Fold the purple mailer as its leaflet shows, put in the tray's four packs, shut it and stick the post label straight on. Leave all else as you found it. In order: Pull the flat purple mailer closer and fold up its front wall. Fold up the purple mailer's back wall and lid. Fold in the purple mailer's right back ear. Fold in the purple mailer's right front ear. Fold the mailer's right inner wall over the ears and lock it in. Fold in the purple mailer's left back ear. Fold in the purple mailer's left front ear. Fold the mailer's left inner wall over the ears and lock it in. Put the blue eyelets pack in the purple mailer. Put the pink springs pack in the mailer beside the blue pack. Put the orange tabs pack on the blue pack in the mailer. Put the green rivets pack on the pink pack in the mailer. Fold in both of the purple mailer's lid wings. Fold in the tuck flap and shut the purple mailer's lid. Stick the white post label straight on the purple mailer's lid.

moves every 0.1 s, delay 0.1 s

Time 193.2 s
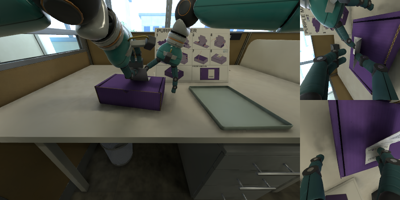C533 R508541354468594507407467518126t500425646i512573646m488574646e582488300 L487519342518553583492585447022t500523648i512483647m488483646e402495291 E500532

Rm500485505 L498488493t500493497
Ri500489504 L498486487t500491496
L496487482t500490496
L496491479t500490496
L496495479t500491496
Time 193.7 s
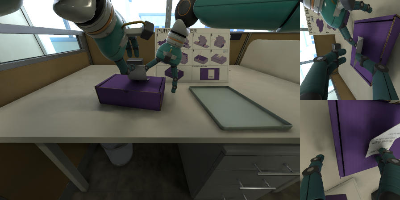C533 R508541354468594507407467518126t500425646i512576645m488573647e582488300 L485514336518553583492585448020t500521646i512483647m488483646e401493291 E500532

Ri500488505m500486505 L497499487t500497499
Lt500502501
Lt500504502
Lt500504502
hold
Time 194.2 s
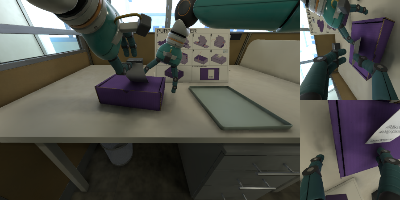C533 R508541354468595507407467518126t500425646i512574647m488574647e582488300 L484513331518553583492585447017t500517645i512483647m488483646e401494290 E500532

hold
L500501502
Le499497501
Ri500489503
hold
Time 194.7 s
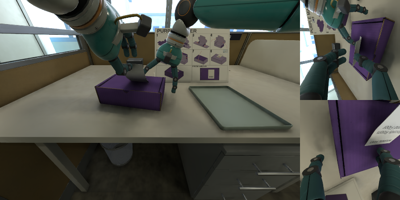C533 R508541354468595507407467518126t500425646i512574647m488574647e582488300 L485513332518553583492585447018t500519646i512483647m488483646e401494291 E500532

hold
hold
R503506499
R503499499
R503490501
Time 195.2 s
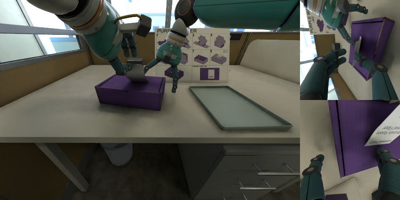C533 R508540354469595507407468518126t500425646i512572647m488573647e582488300 L484513332518553583492585447018t500519646i512483647m488483646e401493291 E500532

R503483502m500489503
R505476505i500501500e498482505 L501498502500499500500
R506472506i500508498m500508498e500480505 L502496504500498500500
R507472506i500509497m500512496 L503495505500498500500
R507475506i500507497m500512496 L504494506500498500500
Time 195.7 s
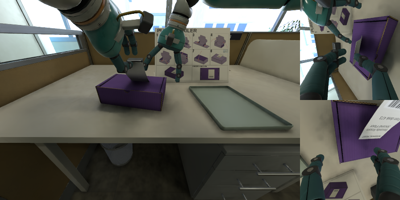C533 R511529356473596506406472519124t500425646i512569649m488565650e581481302 L485512333516553583493585447018t500519646i512483647m488483646e402493291 E500532

R504484504 L503494508500498500500
L503494508500497500500
Ri500501500 L503495507
R500501500 L503497506500498500500
hold
